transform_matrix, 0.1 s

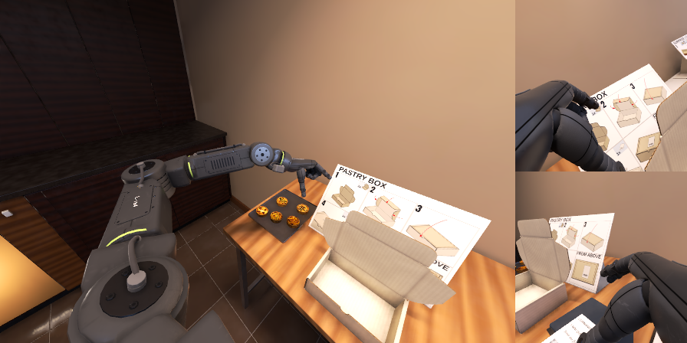R 443 -298 170, -4 78 -62, 93 25 26, 81, tips 13 -11 103, 20 89 104, 5 90 105, -8 34 56, -18 33 50. L 540 255 304, 21 -53 -82, -85 31 -42, 60, tips 13 11 103, 13 -88 104, 5 -36 63, -8 -34 56, -18 -32 50. Base. Head 47 32. Camera 115 68 617, 58 62 -53, 73 -69 0
right matrix: -0.359 0.933 -0.036 0.443 0.569 0.249 0.784 -0.298 0.740 0.261 -0.620 0.170; gripper: 0.081; thumb: 0.013 -0.011 0.103; index: 0.020 0.089 0.104; middle: 0.005 0.090 0.105; ring: -0.008 0.034 0.056; little: -0.018 0.033 0.050
left matrix: -0.478 -0.852 0.214 0.540 -0.789 0.309 -0.532 0.255 0.387 -0.423 -0.819 0.304; gripper: 0.060; thumb: 0.013 0.011 0.103; index: 0.013 -0.088 0.104; middle: 0.005 -0.036 0.063; ring: -0.008 -0.034 0.056; little: -0.018 -0.032 0.050
base: 0.000 0.000 0.000
head: 0.815 0.550

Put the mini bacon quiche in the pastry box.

right matrix: -0.359 0.933 -0.036 0.442 0.567 0.248 0.785 -0.299 0.741 0.261 -0.618 0.169; thumb: 0.013 -0.010 0.103; ring: -0.008 0.033 0.056
left matrix: -0.478 -0.852 0.214 0.540 -0.789 0.309 -0.531 0.254 0.386 -0.422 -0.820 0.304; thumb: 0.013 0.010 0.103; index: 0.013 -0.089 0.104; middle: 0.005 -0.037 0.063; ring: -0.009 -0.034 0.056
base: 0.013 0.041 0.015
